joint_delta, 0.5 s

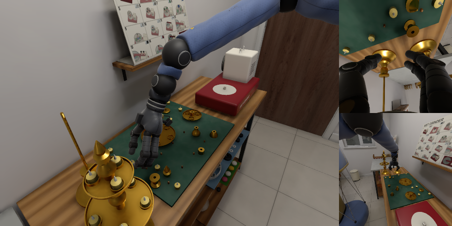R joints 100 46 -115 110 -40 7 4, 765 -99 901, 13 51 -85, -89 45 13, 60, tips 0 -48 177, 15 35 178, -15 35 178. Torso joints 687. Base. Camera 421 186 1373, 47 -67 -57, -84 -55 -5

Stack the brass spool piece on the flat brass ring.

R493529494545520489505486t500510500i500497500m500497500 B500500500
